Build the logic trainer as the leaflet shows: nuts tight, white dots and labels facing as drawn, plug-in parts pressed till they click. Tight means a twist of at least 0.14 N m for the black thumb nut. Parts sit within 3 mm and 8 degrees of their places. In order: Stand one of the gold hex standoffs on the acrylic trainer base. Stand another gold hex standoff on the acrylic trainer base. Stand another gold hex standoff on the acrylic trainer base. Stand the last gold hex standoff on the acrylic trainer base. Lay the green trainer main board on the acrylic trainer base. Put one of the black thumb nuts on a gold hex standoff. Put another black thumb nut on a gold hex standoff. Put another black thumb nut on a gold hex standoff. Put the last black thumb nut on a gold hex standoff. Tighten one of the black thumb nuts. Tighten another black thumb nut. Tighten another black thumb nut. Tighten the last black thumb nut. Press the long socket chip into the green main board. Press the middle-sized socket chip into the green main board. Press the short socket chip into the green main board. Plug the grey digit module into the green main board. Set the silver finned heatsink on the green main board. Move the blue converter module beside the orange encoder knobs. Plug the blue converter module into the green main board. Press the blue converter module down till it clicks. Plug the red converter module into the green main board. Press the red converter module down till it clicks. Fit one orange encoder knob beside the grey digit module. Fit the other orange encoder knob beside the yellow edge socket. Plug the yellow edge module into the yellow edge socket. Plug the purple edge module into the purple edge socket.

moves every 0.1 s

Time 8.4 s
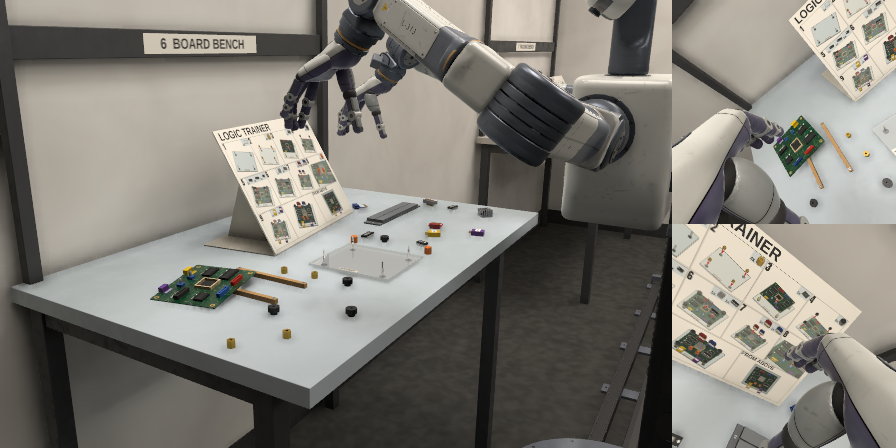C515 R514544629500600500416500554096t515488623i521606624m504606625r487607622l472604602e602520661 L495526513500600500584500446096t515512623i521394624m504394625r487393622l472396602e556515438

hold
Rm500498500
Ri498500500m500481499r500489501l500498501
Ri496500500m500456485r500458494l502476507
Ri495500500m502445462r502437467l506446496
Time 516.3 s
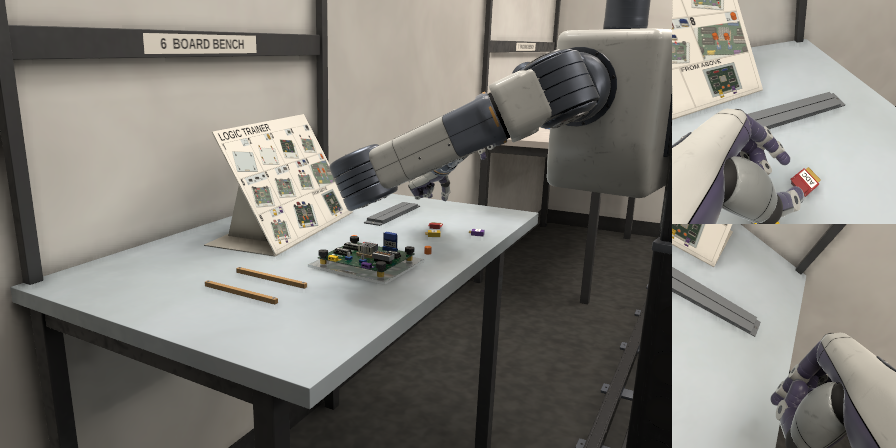C515 R597563662501600500425500566000t521544580i517547624m506544574r490540566l477539560e699515654 L560581620536579549580501440015t515473624i515432626m507456574r490460566l478461559e511550516

L509509511507482495500e522529514
L508511510507482496500e524528512
L507514507507482497500e524527510
L506516504506485498500
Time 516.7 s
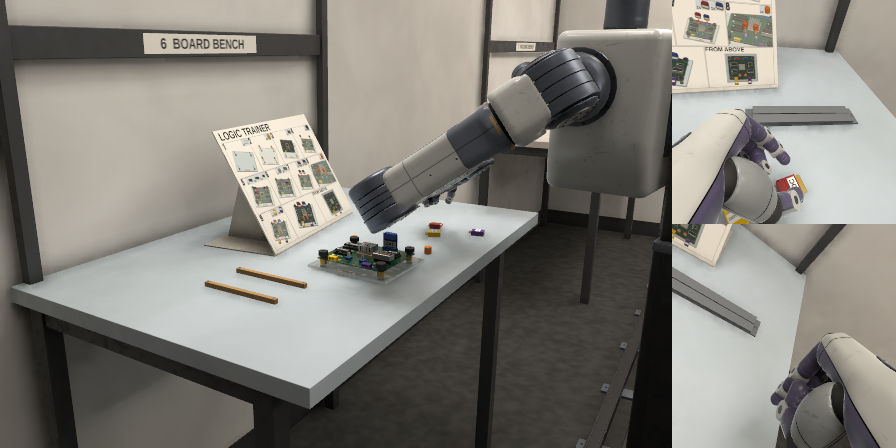C515 R597563662501600500425500566000t521544580i517547624m506544574r490540566l477539560e699515654 L563585625526572565592501462015t515473624i515432626m507456574r490460566l478461559e520562521

L503517501504490499500
L501513500503495499500
R500500500
L500502500
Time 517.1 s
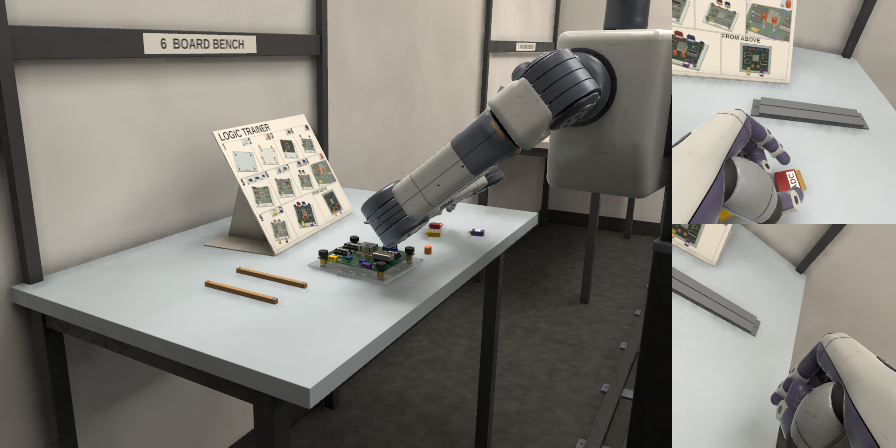C515 R597563662501600500425500566000t521544580i517547624m506544574r490540566l477539560e699515654 L564590625521568570596501471015t515473624i515432626m507456574r490460566l478461559e525567521

hold
hold
L496505502
L492510503
L492513503
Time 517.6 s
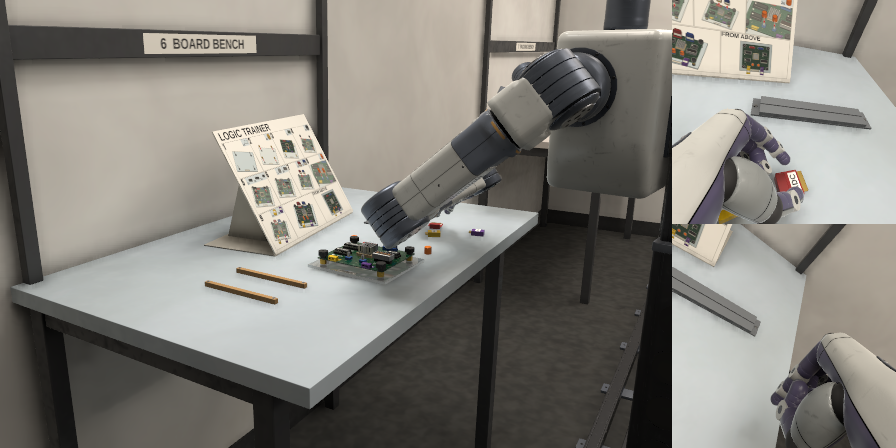C515 R597563662501600500425500566000t521544580i517547624m506544574r490540566l477539560e699515654 L562592626521568570596501470015t515473624i515432626m507456574r490460566l478461559e525567520

L494514502500501500500e498500496
L497515501e499501497
L498515500e501502497
L500510499
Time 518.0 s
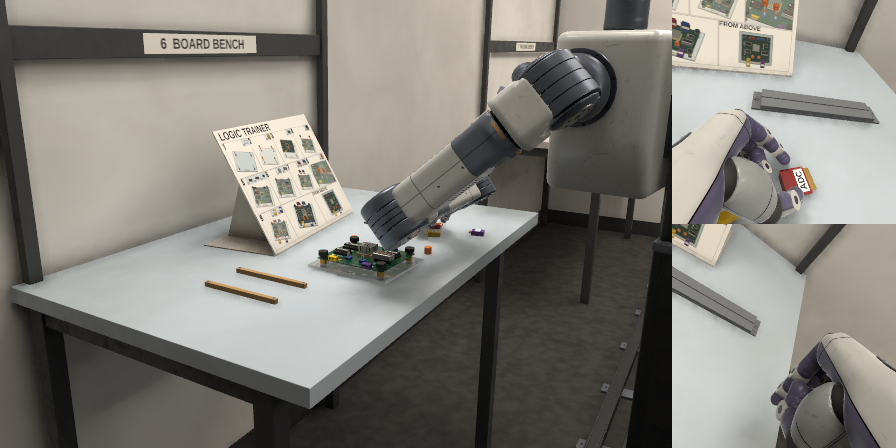C515 R597564662501600500425501566000t521544580i517547624m506544574r490540566l477539560e699515654 L561598627522568570595501470015t515473624i515432626m507456574r490460566l478461559e525568519

hold
hold
Lt500496500i500506500
hold
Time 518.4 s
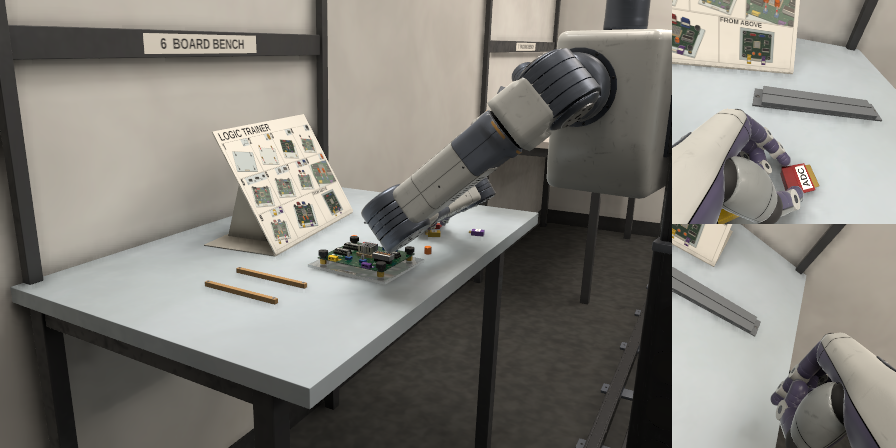C515 R597564662501600500425500566000t521544580i517547624m506544574r490540566l477539560e699515654 L561599626522568570595501470011t515472624i515435626m507456574r490460566l478461559e525568518

Lt500496500i500506500
Lt500496500i500507499
Lt501498500i501505499
Lt501492498i502510497m500500498r500500498l501500499
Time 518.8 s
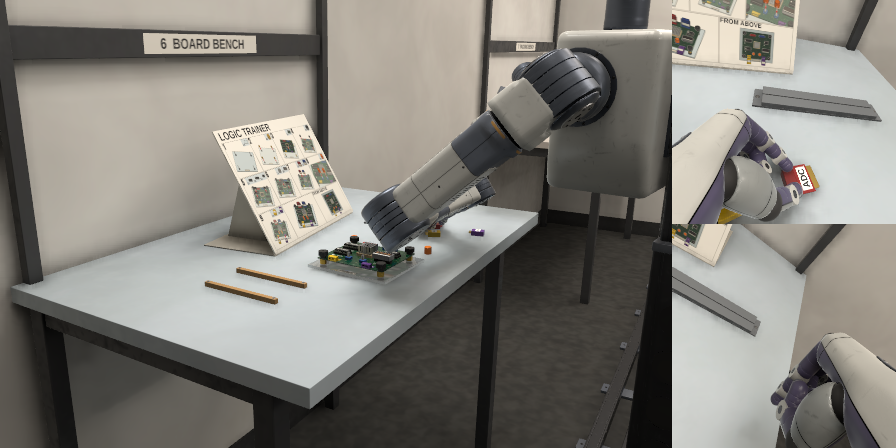C515 R597563662501600500425500566000t521544580i517547624m506544574r490540566l477539560e699515654 L561598626522568570595501470005t515469624i516441625m507456574r490460566l478461559e525568518

Lt501491497i502509497m500500497r500500497l501500497
Li501509497m500500497
Lt500492498m500500497r500500497l501500497
Lm500500497r500500497
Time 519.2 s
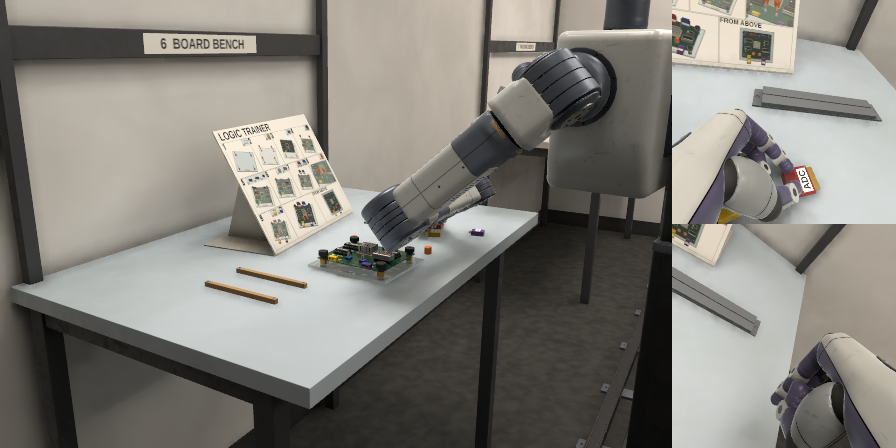C515 R597563662501600500425500566000t521544580i517547624m506544574r490540566l477539560e699515654 L561598626522568570595501470003t516467624i516443625m507456570r491460562l479461556e525568518

Lm500500497l500500498
Lm500500497r500500497l500500498
L500497500
L500489500m500500497r499500497l500499498
L500477501
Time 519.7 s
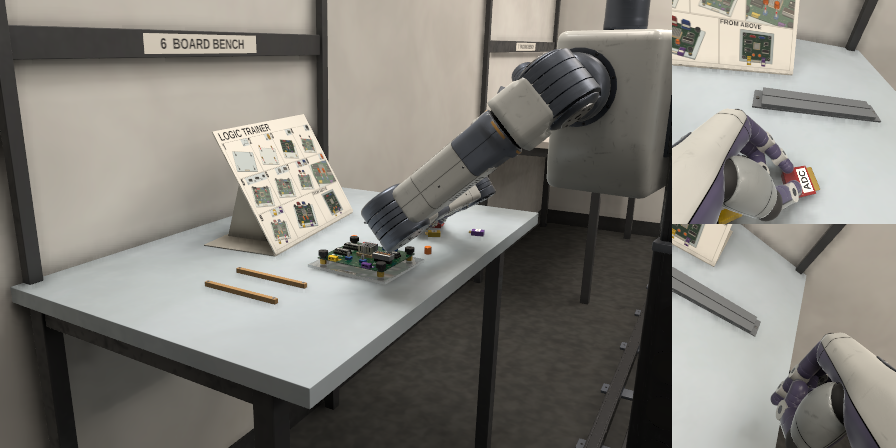C515 R597564662501600500425500566000t521544580i517547624m506544574r490540566l477539560e699515654 L561597626522568570595501470003t515467624i516443625m507456566r490460559l479461553e525568519

L500467501m500500497r500499498e493489509
L501462500e492486511
L500461500m500499498r500499499l500499499e493485511
L501465500e495487510
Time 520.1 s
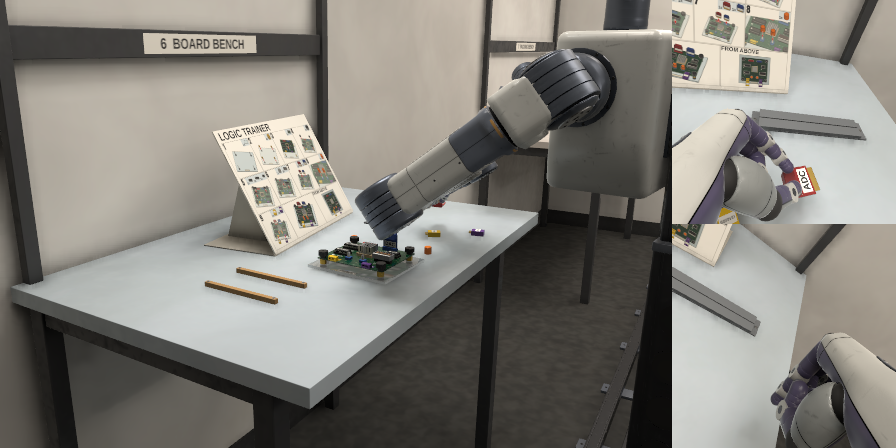C515 R597563662501600500425500566000t521544580i517547624m506544574r490540566l477539560e699515654 L561582626522568570595501470003t515467624i516443625m507456563r490459557l479460552e522563522

L500472501
L500482500r500498499l500499499
hold
L500498500
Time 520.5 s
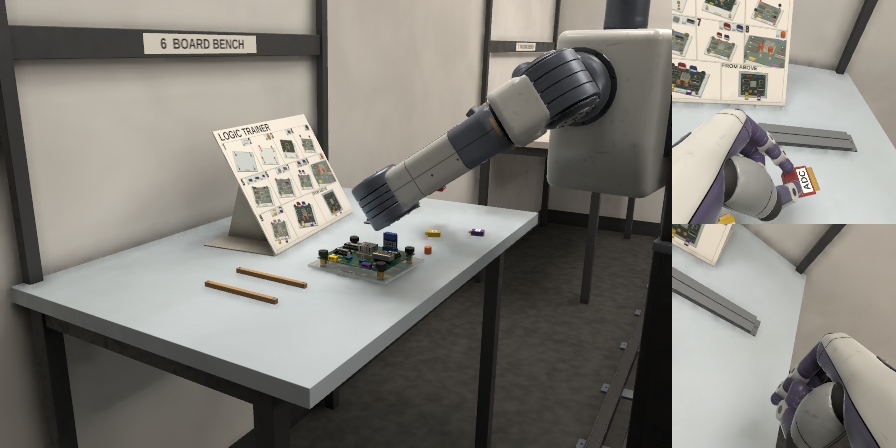C515 R597564662501600500425501566000t521544580i517547624m506544574r490540566l477539560e699515654 L561574626522568570595501470003t515467624i516443625m507455563r490457556l478458551e521560524

hold
hold
B500500495
B500500481
B500500464
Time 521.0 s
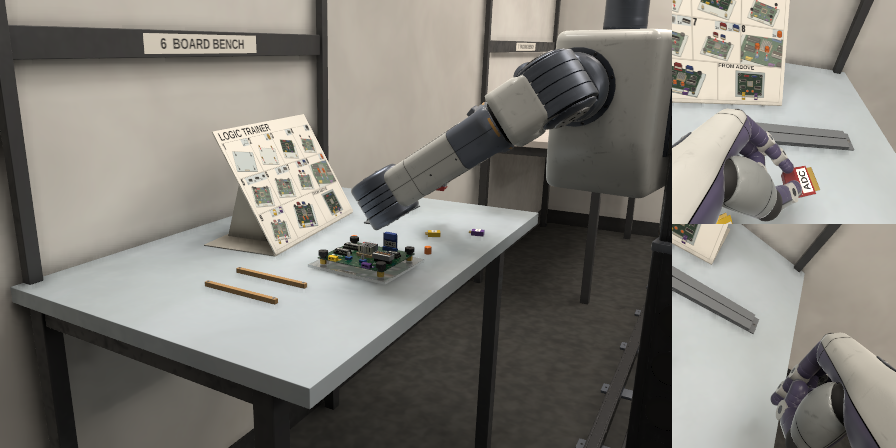C515 R600563662501600500427501568000t521544580i517547624m506544574r490540566l477539560e702515652 L563574628523568570595501468003t515467624i516443625m507455563r490457556l478458550e521560527

B500500453
B500500453
B500500465
B500500484
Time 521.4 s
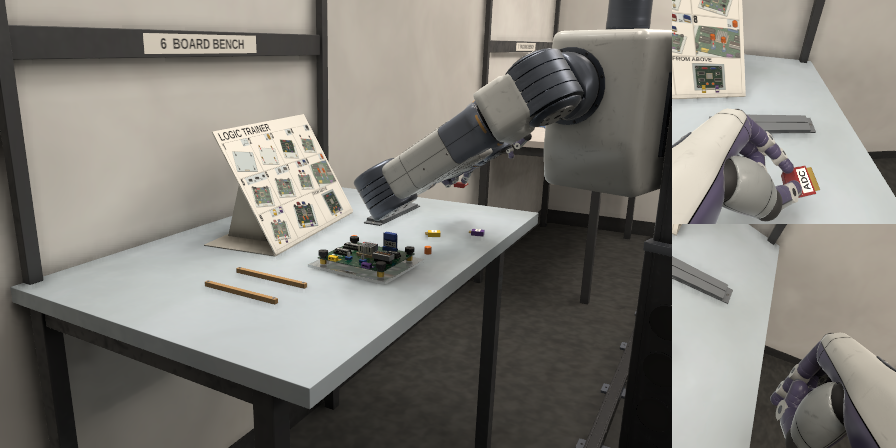C515 R618564666500600500436500577000t521544580i517547624m506544574r490540566l477539560e717515643 L577574636532568566590501456003t515467624i516443625m507455563r490457556l478458550e522560541

R498500499500500500500
hold
hold
hold
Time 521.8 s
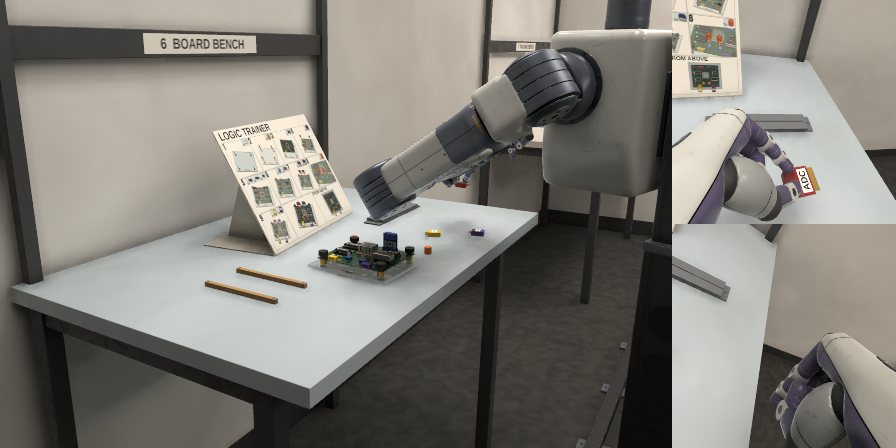C515 R618564665500600500436500577000t521544580i517547624m506544574r490540566l477539560e718515642 L577574636532568566590501455003t515467624i516443625m507455563r490457556l478458550e522560542

hold
hold
hold
L500490500499501500500
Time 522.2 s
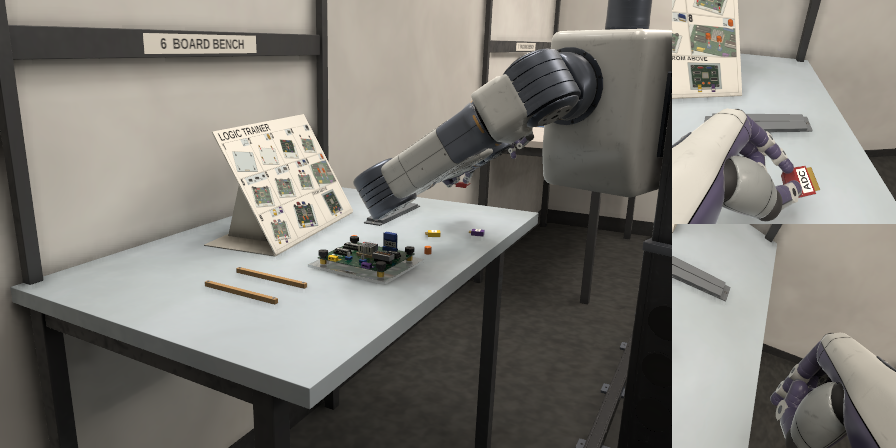C515 R619564666500600500436500577000t521544580i517547624m506544574r490540566l477539560e718515642 L577574636532568566589501455003t515467624i516443625m507455563r490457556l478458550e522560542

L500480500498504501500
L498474499497509502500
L495475497495514504500e480473499
L490476494494517505500
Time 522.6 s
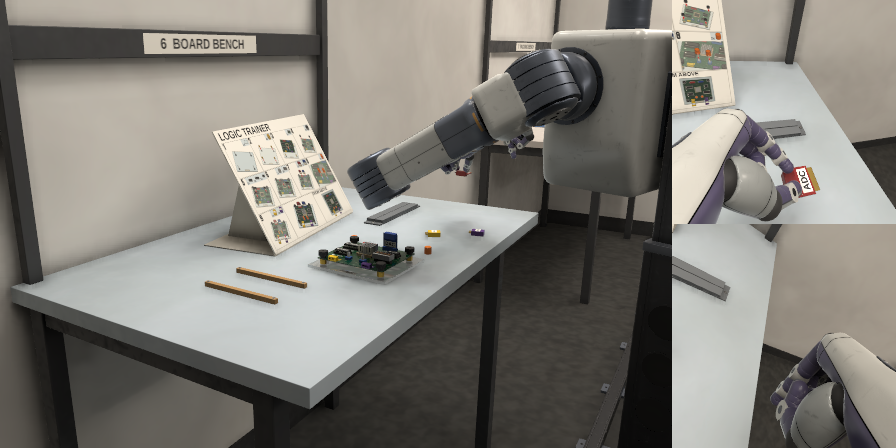C515 R619564666500600500436500577000t521544580i517547624m506544574r490540566l477539560e718515642 L577565636537572559584501446003t515467624i516443625m507455563r490457556l478458550e517554543

L488478491493518505500t501491497i502509497
L486482488493519505500
L485486486493519506500t501492497i501508497
L483490485494519507500t501491497i501509497
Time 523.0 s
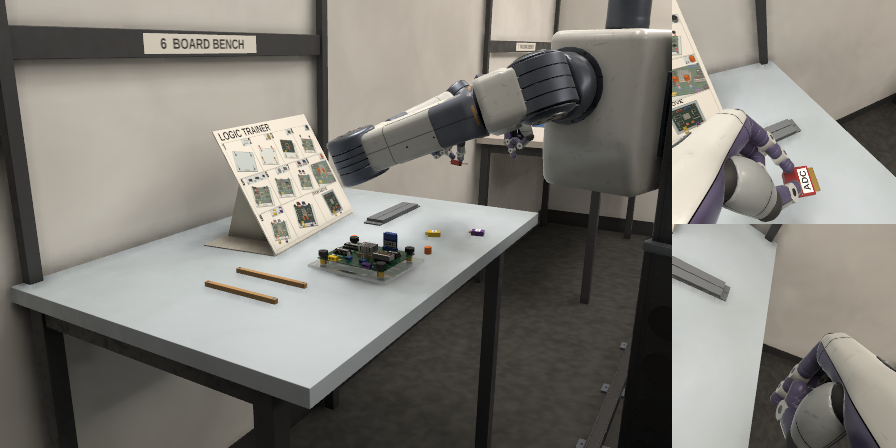C515 R619564666500600500436500577000t521544580i517547624m506544574r490540566l477539560e718515642 L571558630544580541567501426003t515467624i517443625m507455563r490457556l478458550e508542537

L484493485495518507500t501492498i501508497
L484494486496518507500
L485496486496518507500
L484498486496519507500e488479481
